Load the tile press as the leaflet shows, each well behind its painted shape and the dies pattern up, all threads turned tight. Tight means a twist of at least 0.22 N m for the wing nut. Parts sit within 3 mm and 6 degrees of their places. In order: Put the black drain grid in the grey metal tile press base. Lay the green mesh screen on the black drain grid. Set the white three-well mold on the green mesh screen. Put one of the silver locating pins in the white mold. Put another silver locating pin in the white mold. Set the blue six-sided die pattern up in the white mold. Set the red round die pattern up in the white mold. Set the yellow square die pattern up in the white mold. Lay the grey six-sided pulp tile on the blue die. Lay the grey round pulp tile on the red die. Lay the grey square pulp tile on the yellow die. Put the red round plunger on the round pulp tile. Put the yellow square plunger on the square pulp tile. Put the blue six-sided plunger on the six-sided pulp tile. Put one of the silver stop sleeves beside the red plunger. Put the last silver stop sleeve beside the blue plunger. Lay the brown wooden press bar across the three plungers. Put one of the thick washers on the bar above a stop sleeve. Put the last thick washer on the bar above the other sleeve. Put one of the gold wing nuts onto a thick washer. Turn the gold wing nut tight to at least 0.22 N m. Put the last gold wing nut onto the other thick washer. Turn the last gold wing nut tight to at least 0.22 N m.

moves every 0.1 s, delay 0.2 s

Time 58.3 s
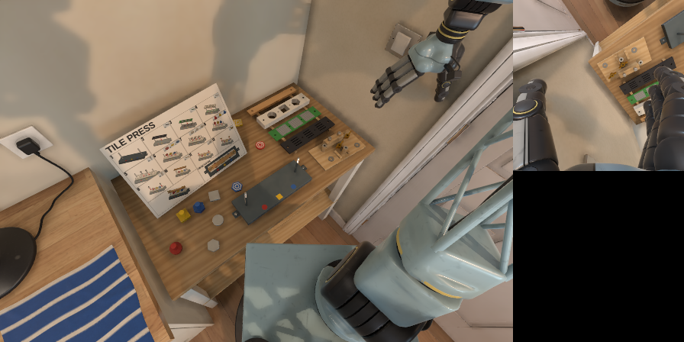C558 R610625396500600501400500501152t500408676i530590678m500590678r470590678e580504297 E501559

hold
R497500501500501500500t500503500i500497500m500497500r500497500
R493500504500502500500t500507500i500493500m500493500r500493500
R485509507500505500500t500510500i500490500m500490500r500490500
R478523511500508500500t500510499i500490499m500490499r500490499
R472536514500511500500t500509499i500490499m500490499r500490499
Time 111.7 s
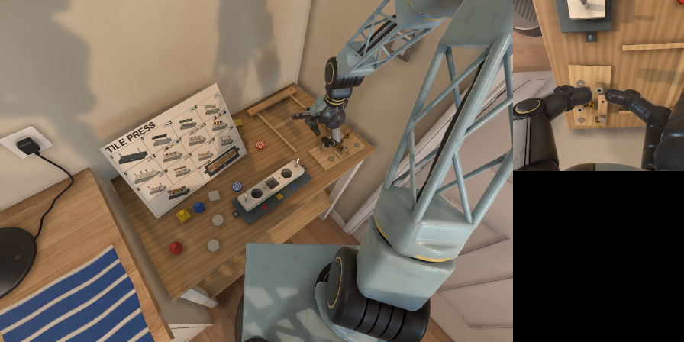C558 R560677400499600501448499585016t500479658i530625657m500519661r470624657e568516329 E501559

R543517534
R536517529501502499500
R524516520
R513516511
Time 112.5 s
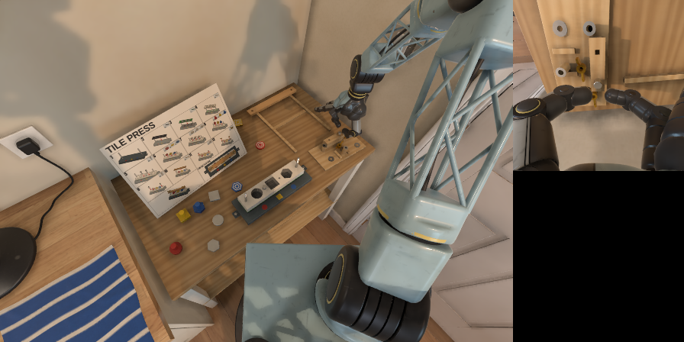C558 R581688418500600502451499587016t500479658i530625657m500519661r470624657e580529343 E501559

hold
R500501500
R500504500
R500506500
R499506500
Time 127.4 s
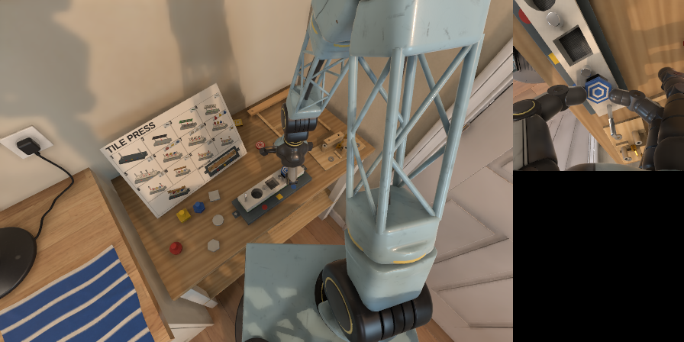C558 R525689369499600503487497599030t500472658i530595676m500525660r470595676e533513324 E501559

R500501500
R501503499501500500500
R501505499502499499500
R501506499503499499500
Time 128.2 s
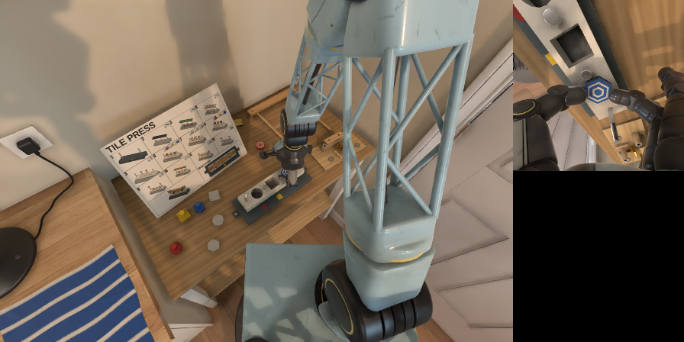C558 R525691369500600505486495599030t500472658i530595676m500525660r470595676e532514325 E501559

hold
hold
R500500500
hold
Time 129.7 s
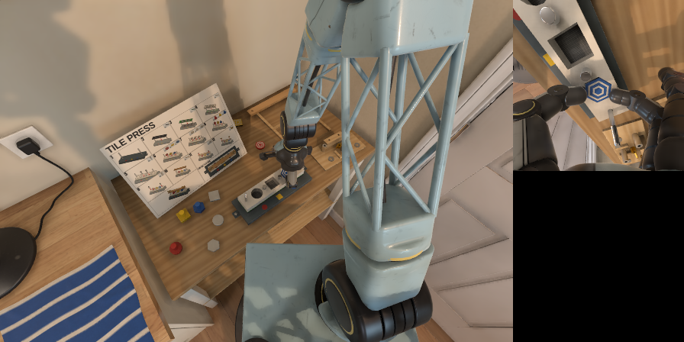C558 R525693369500600506486494599031t500472658i530595676m500526661r470595676e531515326 E501559

Rt500492501i500514492m500505500r500514492
Rt500493501i500517491r500517491
Rt500494501i500517490r500517490
Ri500515490m500501499r500515490
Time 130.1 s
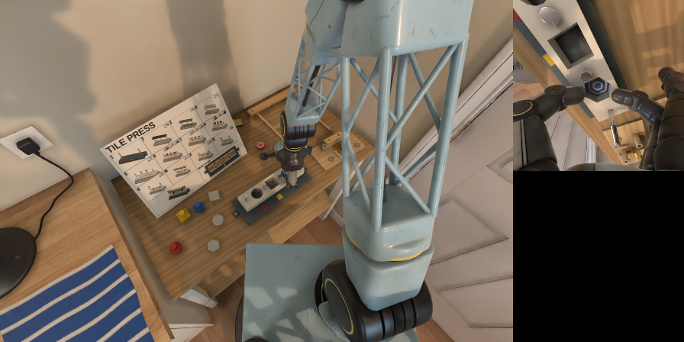C558 R525693369500600506486494599039t500468658i530597675m500530661r470597675e531514326 E501559

Ri500513490r500513490
R500496501t500499500i500510492r500510492
R498487504500498500500i500506495r500506495
R492483515500495500500t500502500
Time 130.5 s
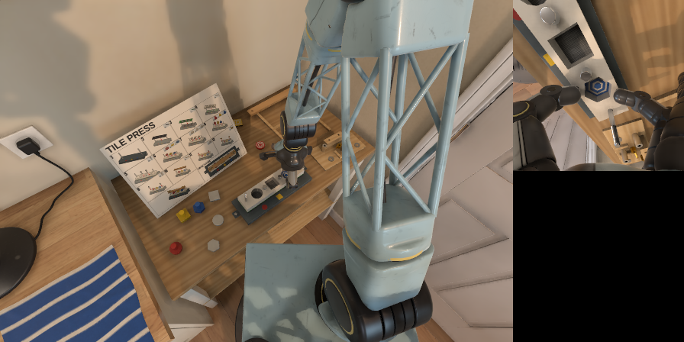C558 R525692369500600506486494599045t500463658i530620661m500532660r470620661e532514326 E501559

R482487532499490500500t500503500
R474496547498485500500
R470504554498482500500
R469509555499481500500t500502500
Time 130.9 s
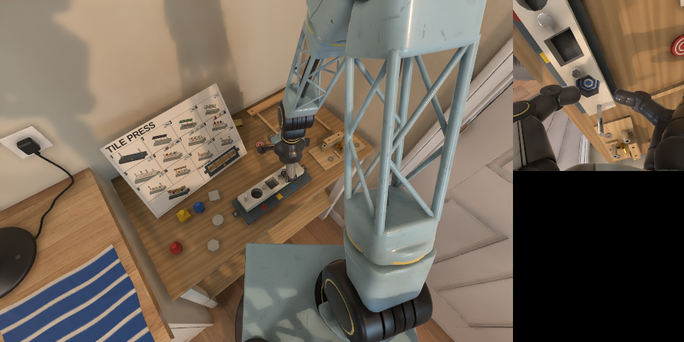C558 R522687375500600506479494598045t500464658i530624657m500532660r470624657e532513324 E501559

R469513555499480500500
R470517551500482501500
R475520543500485501500
R483521531500490501500
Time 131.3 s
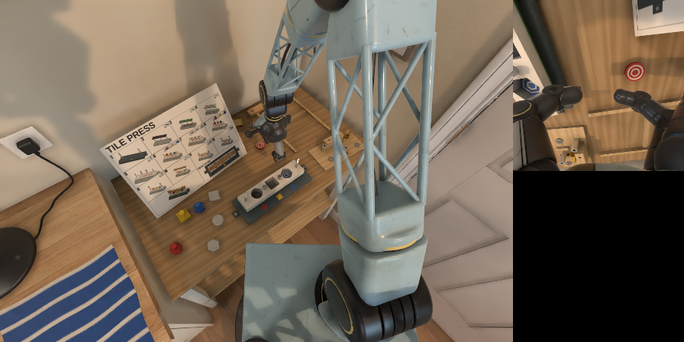C558 R509690397499600503454497589043t500466658i530624657m500532660r470625657e529522337 E501559

R490520517501494500500
R496515507501497500500
R499508501
hold
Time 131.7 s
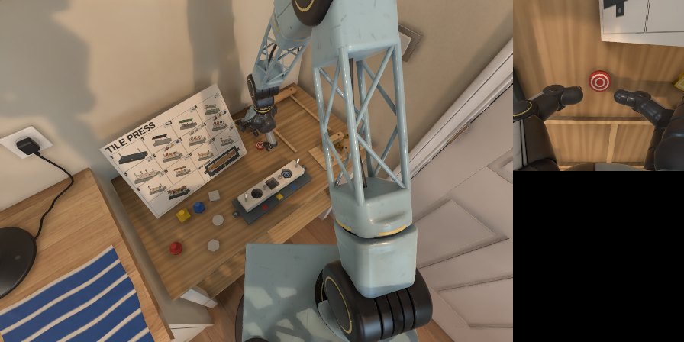C558 R501698410499600501441498581042t500466658i530624657m500532660r470625657e526533348 E501559

hold
hold
R500502500
R500506500
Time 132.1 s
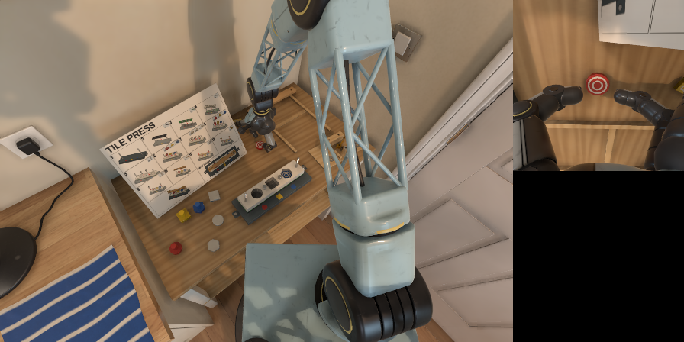C558 R501700410499600502440498580042t500466658i530624657m500532660r470625657e526535350 E501559

R500508500
R500509499
R500509500
R500508500
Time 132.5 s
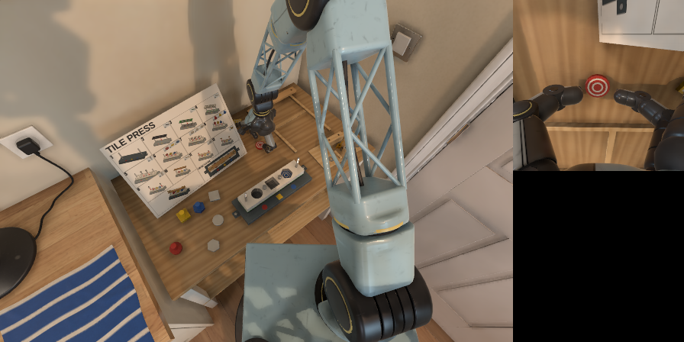C558 R501702410499600502440498580042t500466658i530624657m500532660r470625657e525536351 E501559

R500505500
hold
hold
hold
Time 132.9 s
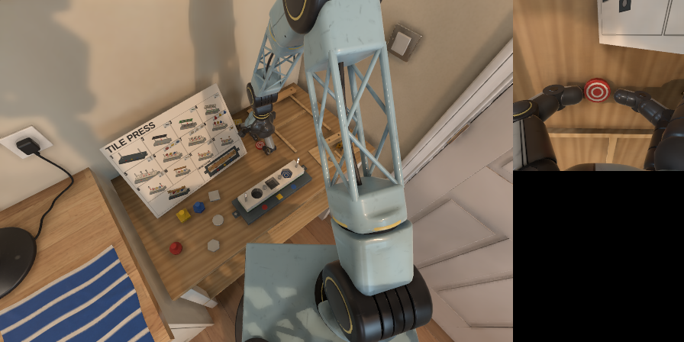C558 R501705410499600502440498580042t500466658i530624657m500532660r470625657e525538353 E501559

Rt500502500m500499500
Rt500506500m500495500
hold
Rm500495500
Rt500503499m500495500
Rt500498500m500499500
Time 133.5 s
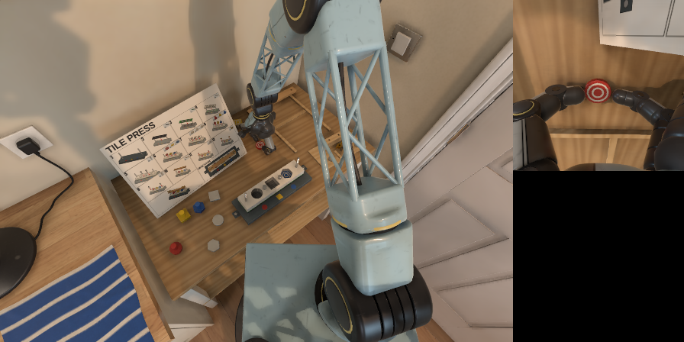C558 R501706410499600502440498580035t500470658i530624657m500528660r470625657e525538353 E501559

Rt500500499i500498502m500497499r500497502
Rt500501499i500493506m500496498r500493506
R501499500t500503498m500495498r500493506
R501490499t500503499i500494505r500492506
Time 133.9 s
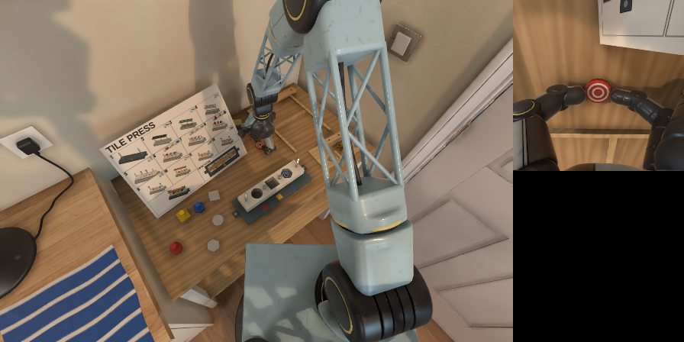C558 R501705410499600502440498580032t500471658i530624658m500526660r470623659e525538353 E501559

R503479496i500494505r500492506
R508466486t500504499i500493505m500494499r500492505
R514459475m500494498r500492505
R519456465500498500500t500505498i500496503m500493497r500492505
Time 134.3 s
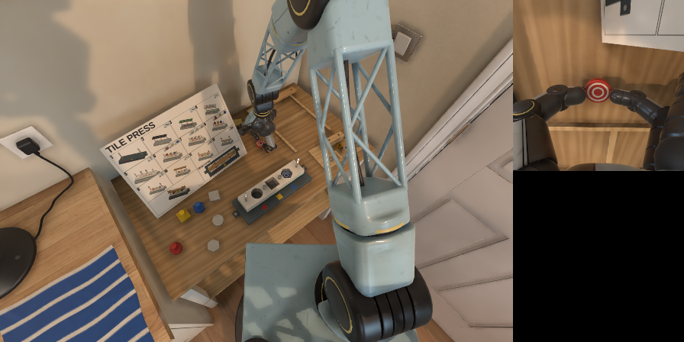C558 R502698408499600502440497580031t500471658i530615666m500525660r470612667e527532347 E501559

R519458458500497500500t500506498i500493504m500492497r500492505
R512469451499496500500i500493504r500492505
R501483444499496500500i500495503r500492504
R490500442498496500500i500494503r500494503
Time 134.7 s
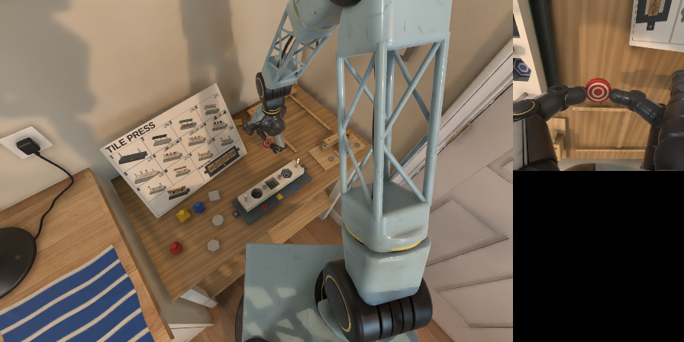C558 R509683395498600503438496578031t500471658i530608670m500525660r470604672e533520335 E501559

R482511442499496500500i500494503r500495502
R480513442499496500500
R480509442499496500500i500495502r500497501
R484504446499497500500i500495502
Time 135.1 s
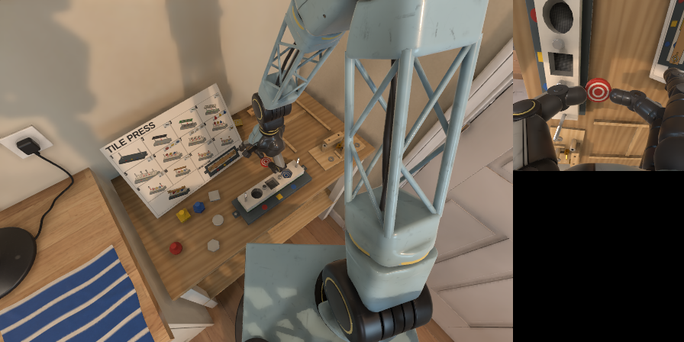C558 R505684371498600503433496575031t500472658i530601674m500526660r470597675e532512322 E501559

R487504455499498500500
R491507470499498500500
R496510483
R499508493
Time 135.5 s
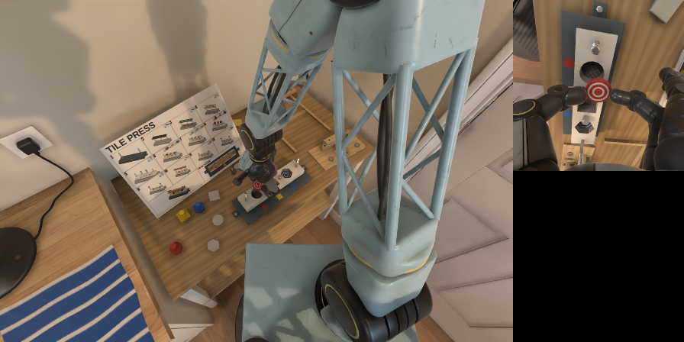C558 R499686351498600502431497572031t500472658i530596676m500526660r470594676e526509315 E501559

R500503498
hold
hold
hold
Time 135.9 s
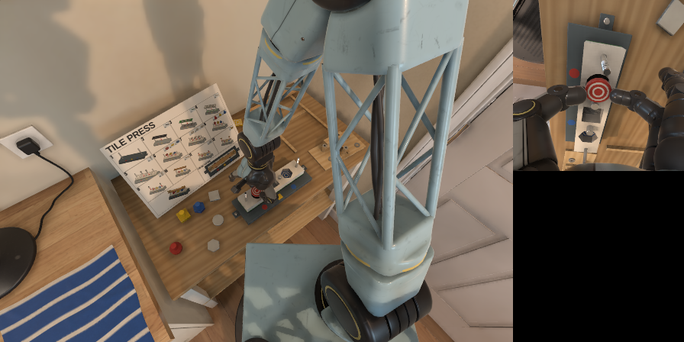C558 R498688348498600502430497571031t500472658i530595676m500526660r470594676e523510315 E501559

R500501500
R500503500501500500500
R500505500501500499500
R501506499502500499500
R501506499
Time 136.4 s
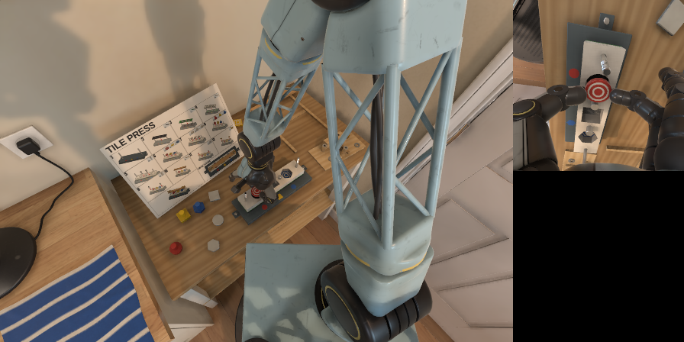C558 R498689348498600502430497571031t500472658i530595676m500526660r470594676e523511316 E501559

R501505500
R500504500
R500504500
R500504500
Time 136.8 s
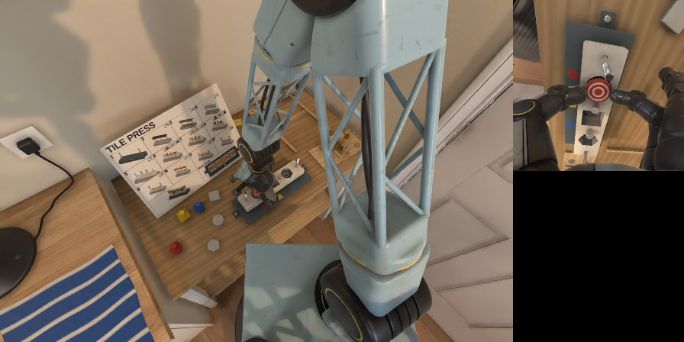C558 R498691348499600503430497571031t500472658i530595676m500526660r470594676e520512317 E501559

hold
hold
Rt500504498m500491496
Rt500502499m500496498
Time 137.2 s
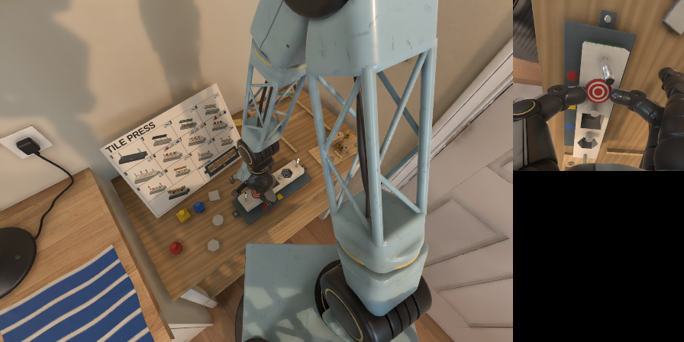C558 R498693348499600503430497571031t500472658i530595676m500526660r470594676e518513318 E501559

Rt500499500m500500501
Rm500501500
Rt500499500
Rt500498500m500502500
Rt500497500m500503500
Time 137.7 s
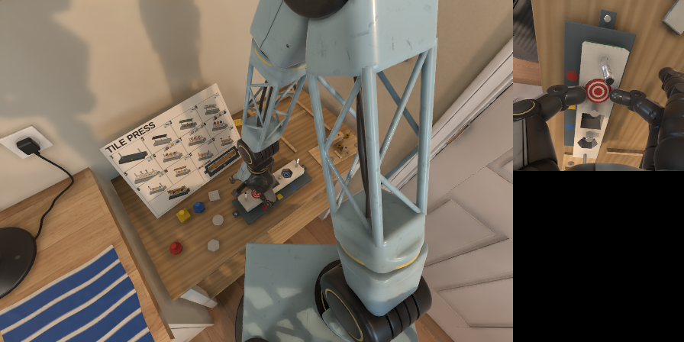C558 R498693348499600504430497571031t500471658i530595676m500526661r470594676e518513318 E501559

Rt500493501i500504498m500506500r500504498
Rt500489502i500515492m500508501r500515492
Rt500485508i500520488m500510507r500517491
Rt500480513i500519488m500510511r500521487
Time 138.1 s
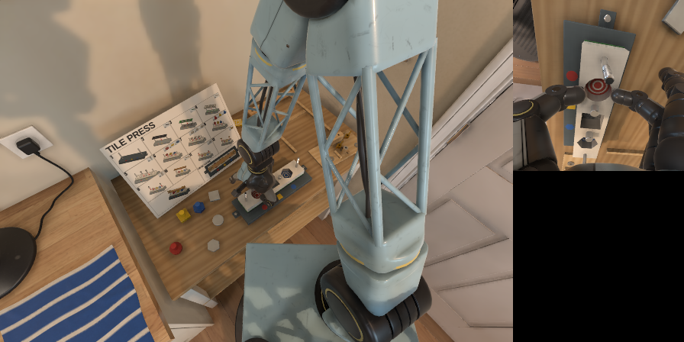C558 R498693348499600504430497571037t500469658i530596676m500529660r470595676e519513318 E501559

Rt500481516i500515489m500512515r500517488
Rt500479515i500510493m500509511r500512491
Rt500476511i500506495m500508505r500507494
Rt500471508i500503497m500510502
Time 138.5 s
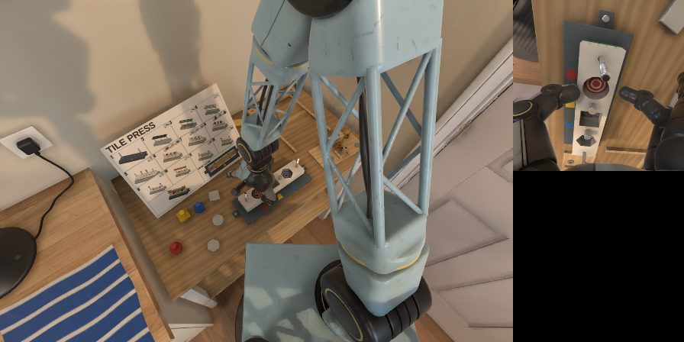C558 R498691349499600503430497571057t500462664i530618663m500542672r470617663e519512317 E501559

Rt500469506m500512501
Rt500463505i500502499m500513501
Rt500462502m500512500
Rt500485500m500512500
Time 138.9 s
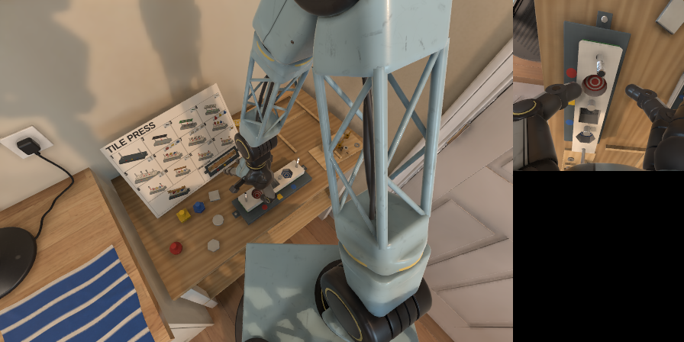C558 R497689349500600502430499571072t500459671i530623658m500555678r470624657e520511316 E501559

Rt500492501m500512500
Rt500494502m500512500
Rt500492501m500512500
Rt500490500m500511499
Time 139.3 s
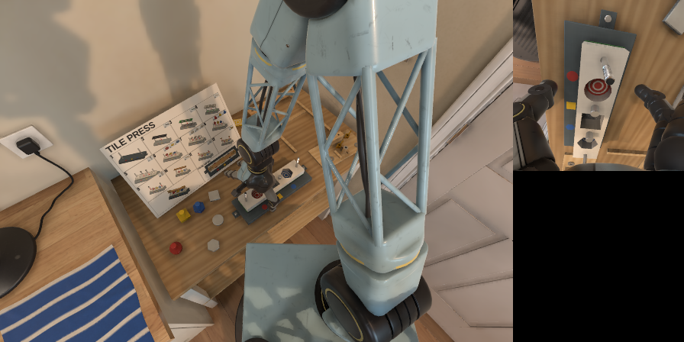C558 R498693348499600503430497571122t500424675i530625657m500570678r470624657e518513318 E501559

Rt500491501m500510500
Rt500493501m500510500
hold
hold
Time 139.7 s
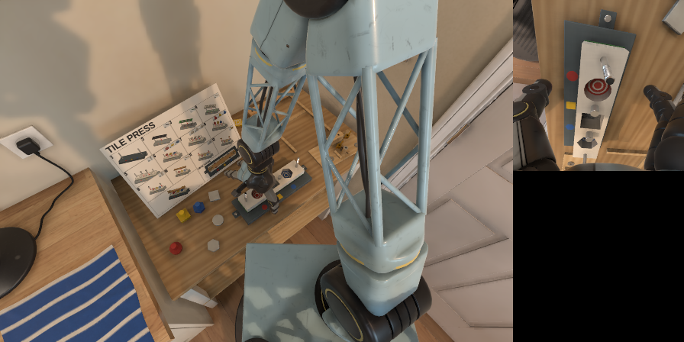C558 R498693348499600504430497571146t500414676i530625657m500584678r470624657e518513318 E501559

Rt500497499
R500495500500499500500t500497499
R500485501500496500500t500497499
R499477508501489500500
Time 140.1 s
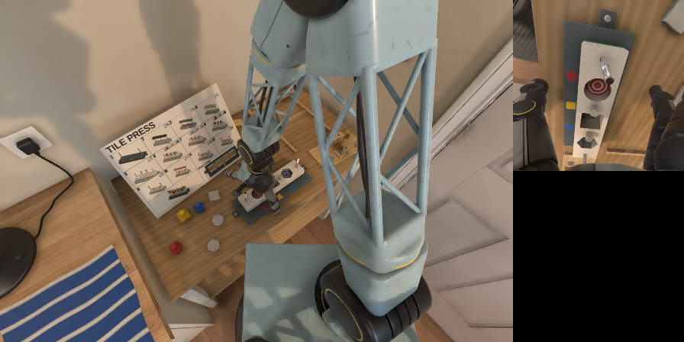C558 R498693348499600504430497571152t500410676i530625657m500591678r470624657e519513318 E501559

R497475521502479501500
R495477532502471501500
R495482537501468501500
R495487537502467502500
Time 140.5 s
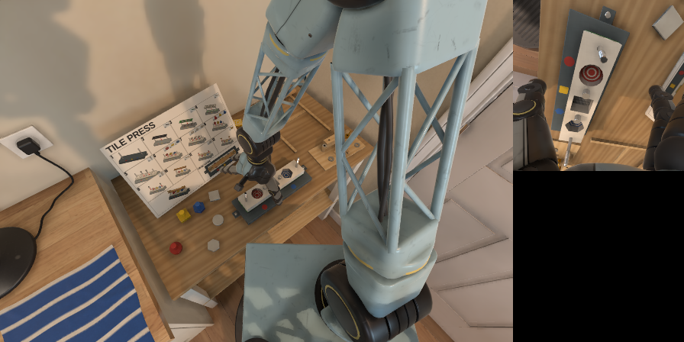C558 R497683355497600505414495550152t500407676i530625657m500591678r470624657e528508314 E501559

R495491536502467502500
R495493534502467503500
R495494531501467503500
R496493531501467503500
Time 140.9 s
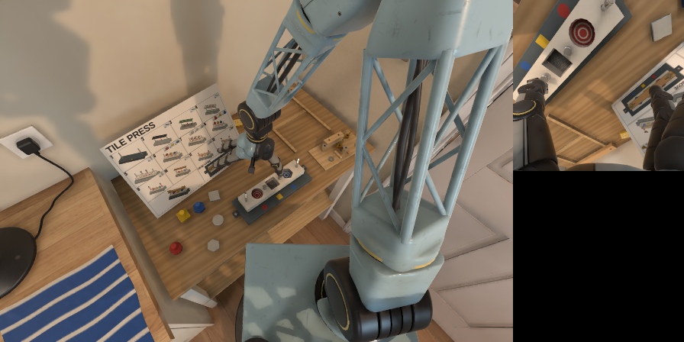C558 R495678368493600505401493511152t500407676i530625657m500591678r470624657e536509319 E501559

R496493532501466503500
R495492534501464504500e532516526
R495492536500461504500e535521530
R494491538500459504500
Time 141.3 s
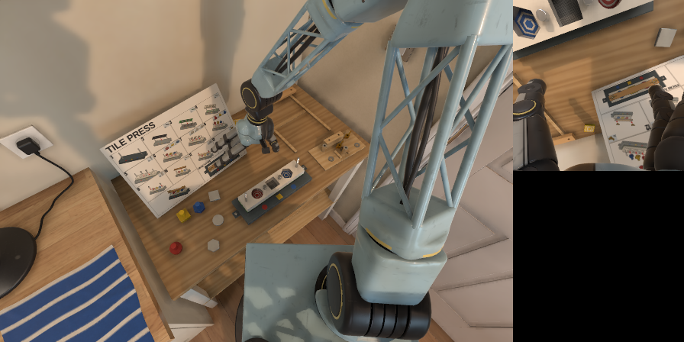C558 R493675381488599502407489464152t500407676i530625657m500591678r470624657e549514328 E501559

R494491539499458504500
R494491540499458504500
R493492542499458504500
R493497542498458504500
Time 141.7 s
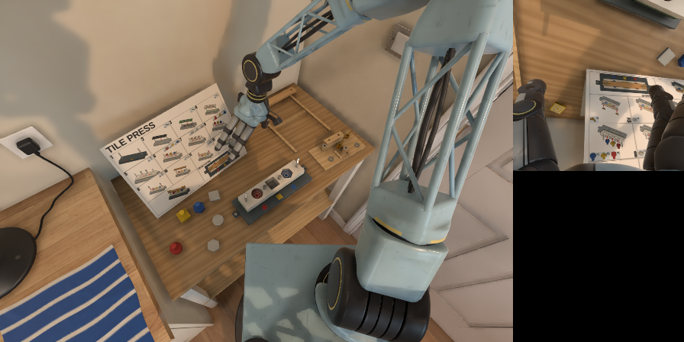C558 R490671398484598492450485415152t500407676i530625657m500591678r470624657e566528345 E501559

R492507541497460503500
R493518536498462502500
R493531526498465502500
R495536516499471501500
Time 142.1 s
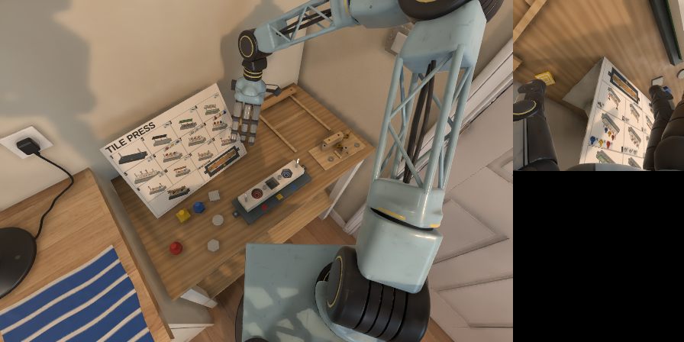C558 R487671412487597481498481402152t500407676i530625657m500591678r470624657e571542358 E501559

R497533507499481500500
R498521502500489500500
R500510499
hold
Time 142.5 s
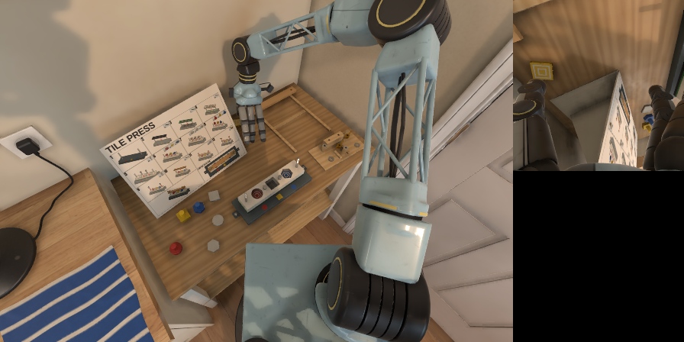C558 R486684418494597475535479409152t500407676i530625657m500591678r470624657e569561371 E501559

hold
R499499499
hold
hold
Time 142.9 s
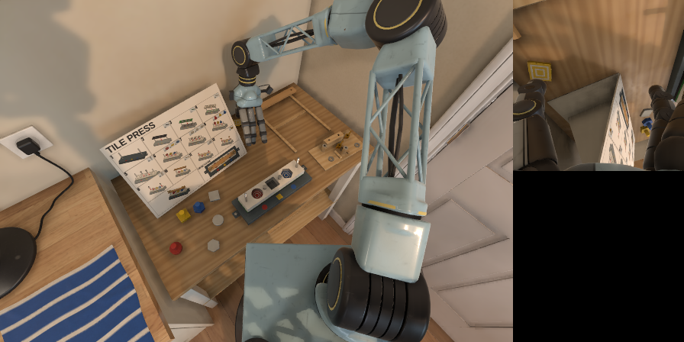C558 R486685418494597475536479409152t500407676i530625657m500591678r470624657e569562371 E501559

R496510503
R492519505501501499500
R493523505
R497519501
R501515500
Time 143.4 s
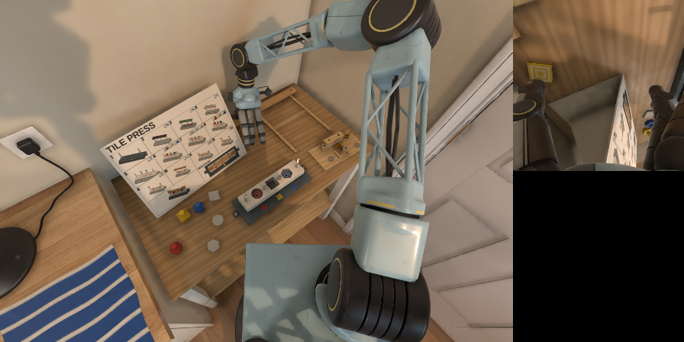C558 R484689419494597476535479409152t500407676i530625657m500591678r470624657e566564373 E501559

R500512500
R500507500
hold
R504503497t500501501
